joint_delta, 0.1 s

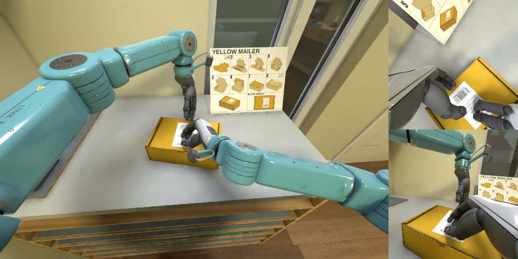R joints 78 18 -85 115 12 -59 108, 477 130 972, 14 68 -72, 94 14 31, 9, tips 16 35 124, 21 59 126, 4 59 125. L joints 106 16 -92 48 102 -99 37, 566 143 998, -70 -9 -71, -71 -2 71, 54, tips 15 -12 124, 21 -81 125, 4 -82 125. Torso joints 256. Base. Head 14 43. Camera 169 20 1316, 71 18 -68, 25 -97 0

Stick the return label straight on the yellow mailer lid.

R498497496496500500499511t493489501i500500500m500500501 L500503500501500500499501t500500500i500500500m500500500 B500500500
